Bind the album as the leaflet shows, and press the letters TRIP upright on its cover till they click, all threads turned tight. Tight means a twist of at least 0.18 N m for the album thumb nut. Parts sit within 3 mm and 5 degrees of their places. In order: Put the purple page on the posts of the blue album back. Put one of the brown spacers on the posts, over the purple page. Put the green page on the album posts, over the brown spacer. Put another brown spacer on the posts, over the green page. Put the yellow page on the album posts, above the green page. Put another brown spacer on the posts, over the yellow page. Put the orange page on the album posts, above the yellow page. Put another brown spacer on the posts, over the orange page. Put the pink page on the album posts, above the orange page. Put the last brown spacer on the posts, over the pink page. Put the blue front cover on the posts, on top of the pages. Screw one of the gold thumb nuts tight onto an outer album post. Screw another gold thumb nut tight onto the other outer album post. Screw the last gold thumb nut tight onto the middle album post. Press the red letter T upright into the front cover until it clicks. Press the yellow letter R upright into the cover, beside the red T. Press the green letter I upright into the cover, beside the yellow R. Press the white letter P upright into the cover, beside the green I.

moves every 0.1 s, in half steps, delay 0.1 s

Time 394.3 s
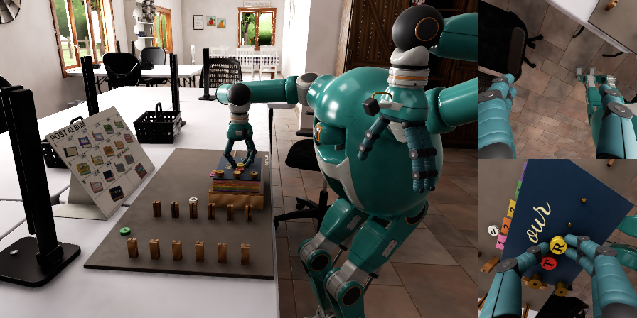C521 R501601508502600502591498542021t500480645i512518648m488519647e489554580 L570555388500600500466500594126t500575645i512426647m488426647e644509389

Rt500514495i500488496m500489496
Rt500525487i500479490m500479491
Rt500524488i500479491
Rt500523489m500480492
R500500500500504500500t500523489i500479491
R500500500500510500500t500524489m500479492
R500500500500514500500t500524488i500478491
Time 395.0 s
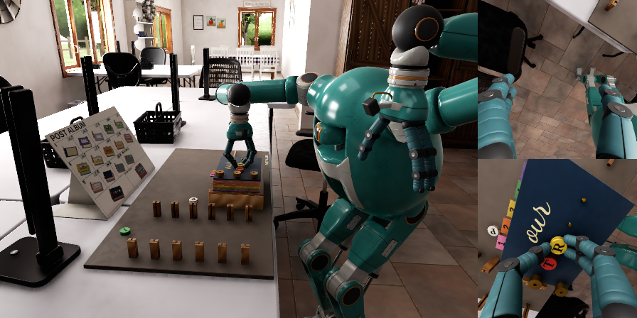C521 R501601508502600502591498540017t500482644i512517646m488517646e489554580 L570555388500600500466500594126t500575645i512426647m488426647e644509389

R500500500500518500500t500526487i500477490m500478491
R500500500500520500500t500529485i500475489m500476490
R500500500500514500500t500531483i500473487m500474488
hold
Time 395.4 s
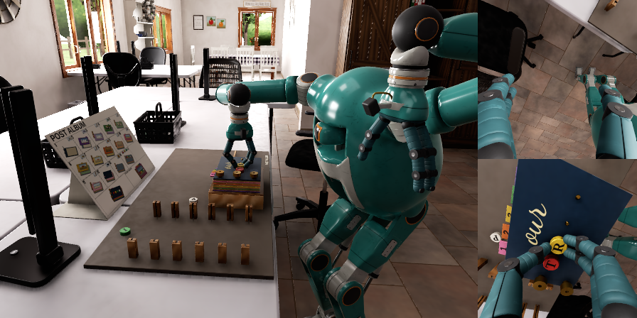C521 R501601508502600501596498529017t500483644i512517646m488517646e489555580 L570555388500600500466500594126t500575645i512426647m488426647e644509389

hold
hold
R500500500500502500500
R500500502500506500500
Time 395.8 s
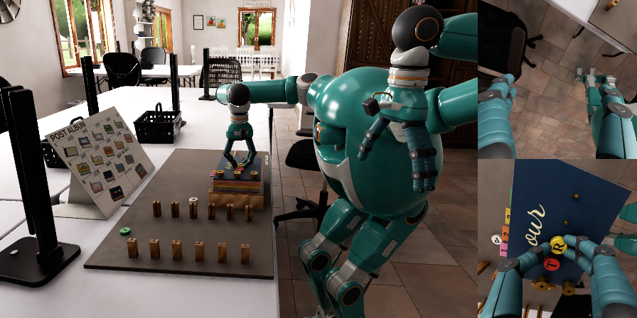C521 R501601508502600501596498527017t500483644i512517646m488516646e489555580 L570555388500600500466500594126t500575645i512426647m488426647e644509389

R500500502500508500500
hold
hold
hold
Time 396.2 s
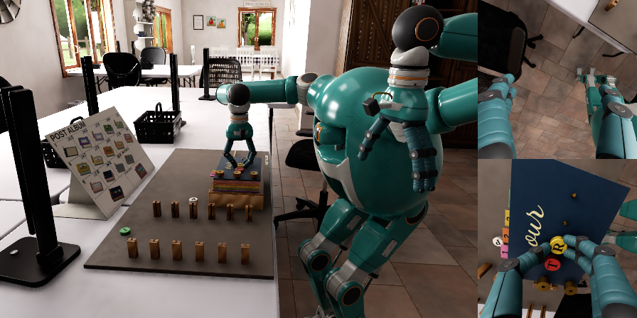C521 R501601508502600501597497524017t500483644i512517646m488516646e489555580 L570555388500600500466500594126t500575645i512426647m488426647e644509389

R500500500500498502500
R500500500500488502500
R500500500500482500500
R500500500500486500500
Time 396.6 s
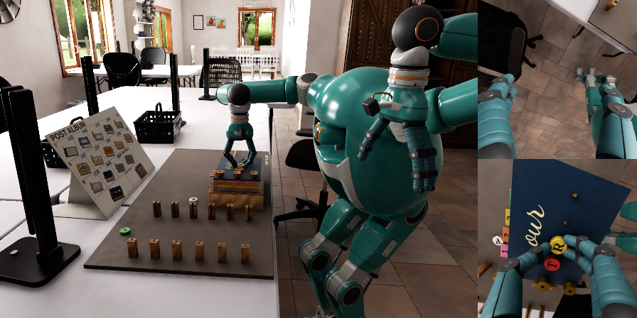C521 R501601508502600501596498529017t500483644i512517646m488516646e489555580 L570555388500600500466500594126t500575645i512426647m488426647e644509389

hold
hold
hold
Rt500522489i500480492m500482493
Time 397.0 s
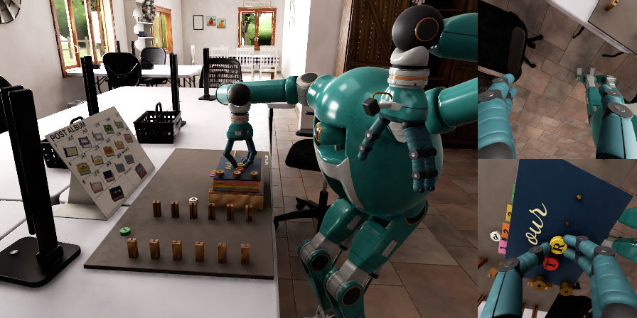C521 R501601508502600501594498533018t500481645i512517647m488517646e489555580 L570555388500600500466500594126t500575645i512426647m488426647e644509389

Rt500507497i500494498m500495498
Rt500499500i500501500m500501500
Rt500498500i500502500m500502500
Rt500497500i500503500m500503500
Rt500496500i500505500m500505500
Rt500491500i500510500m500509500
Rt500491501
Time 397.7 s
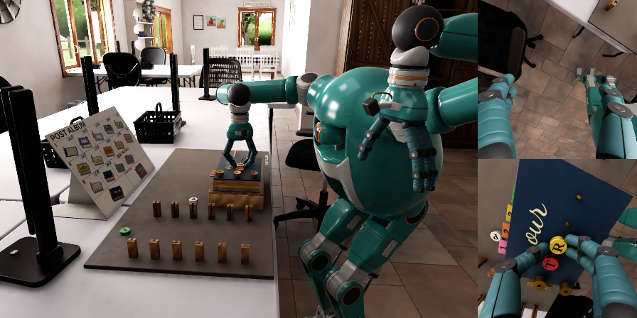C521 R501601508502600501594498533029t500476645i512523647m488523646e489555580 L570555388500600500466500594126t500575645i512426647m488426647e644509389

Ri500505500m500505500
Rt500495501
hold
R498500500
hold
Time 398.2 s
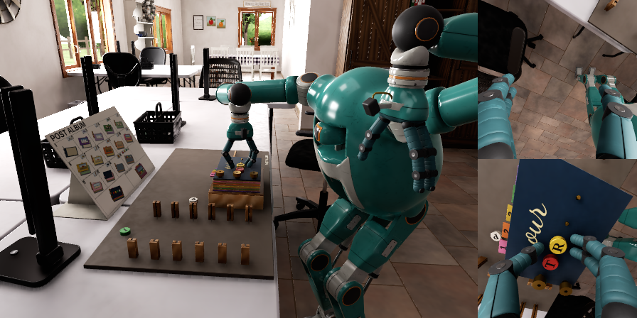C521 R501601508501600501594498533041t500470645i512528647m488527646e489554580 L570555388500600500466500594126t500575645i512426647m488426647e644509389

R500496500
R500490500
R496480499500496500500t500502500
R490474498500490500500
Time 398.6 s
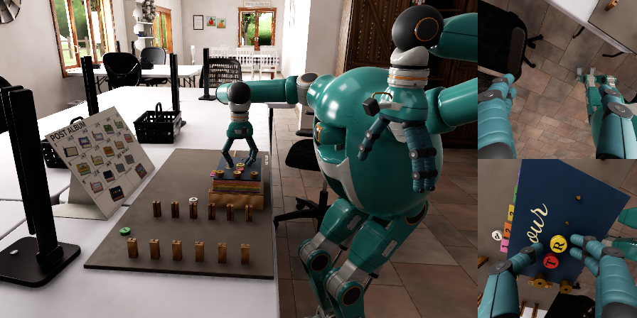C521 R501599508502600501594498534042t500469646i512528647m488527646e489553580 L570555388500600500466500594126t500575645i512426647m488426647e644509389

R480472496500482500500t500503500
R469476491500470500500e497470495
R456482488498458500500e497464493
R448488486498452500500e498478491
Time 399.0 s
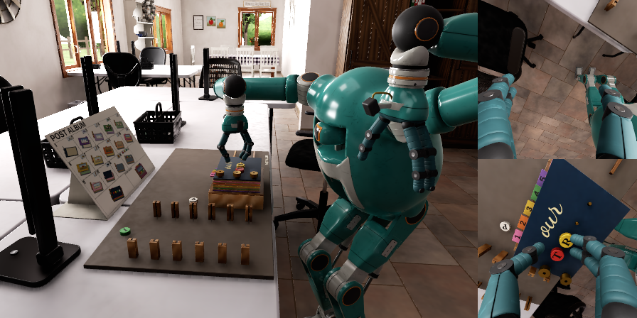C521 R494594507501600501585498553039t500471646i512528647m488527646e488548579 L570555388500600500466500594126t500575645i512426647m488426647e644509389

R452492487500452500500
R460494487500458502500
R471498491498472502500
R482498496500482502500
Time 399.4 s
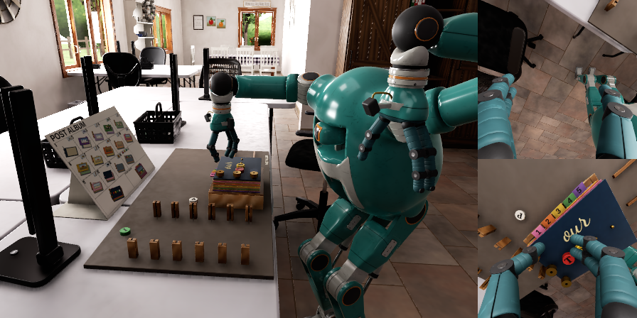C521 R485593504501600501565498576039t500472646i512528647m488527646e488547577 L570555388500600500466500594126t500575645i512426647m488426647e644509389

R492500498
R498500498500498500500
hold
hold
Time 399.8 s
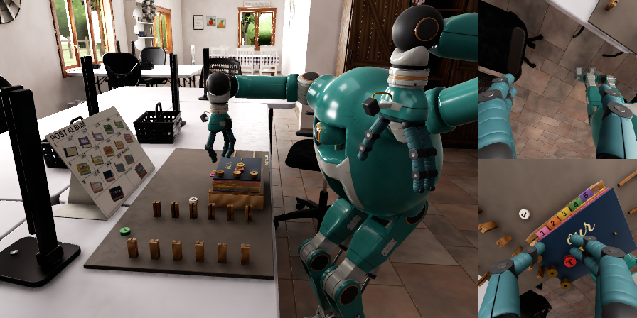C521 R484593504501600501562498578039t500472646i512528647m488527646e488547576 L570555388500600500466500594126t500575645i512426647m488426647e644509389

hold
B501502499
B503506498
B505511496
B506515494
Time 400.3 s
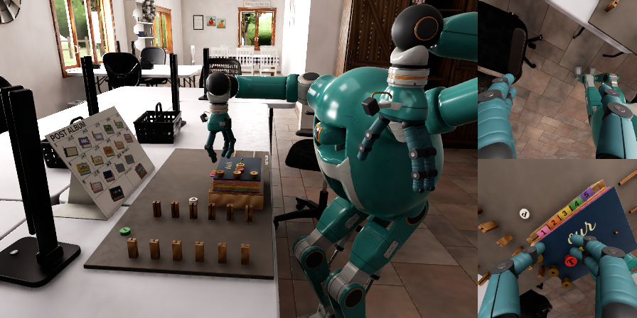C521 R484593502501600501563498578039t500472646i512528647m488527646e488547574 L569555386500600500466500594126t500575645i512426647m488426647e643509386

B508518493
B510522492
B511525490
B513528489
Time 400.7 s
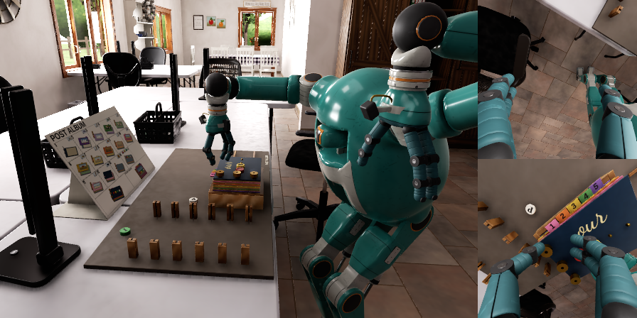C521 R483593495501600501565498576039t500472646i512528647m488527646e489547567 L565555377500600500469500595126t500575645i512426647m488426647e639509376

B514531488
B515534487
B516535486
B517536486
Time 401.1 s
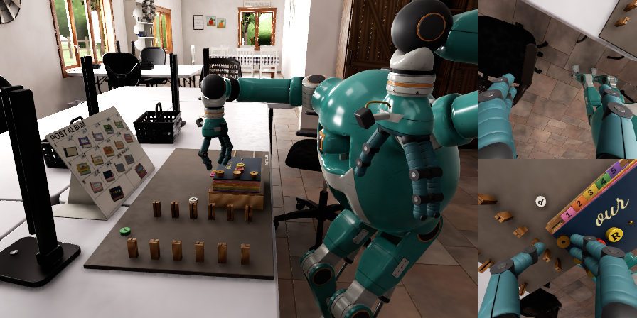C521 R482592484501600501568498574039t500472646i512528647m488527646e490547556 L559555363500600500472500596126t500575645i512426647m488426647e632509359

B517537486
B517538486
B517539485
B517538485
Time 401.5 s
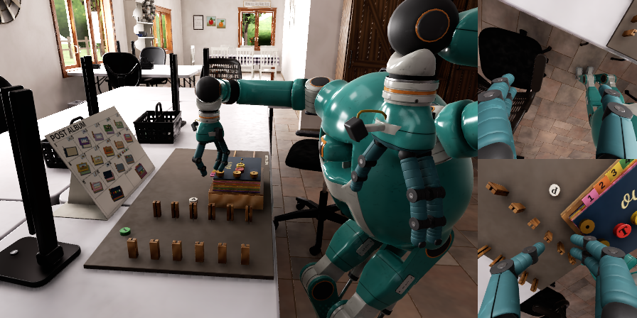C521 R479593472501600501571498571039t500472646i512528647m488527646e490547543 L551555348500600500477500597126t500575645i512426647m488426647e624509340

B517537486
B517536486
B516534487
B514532487
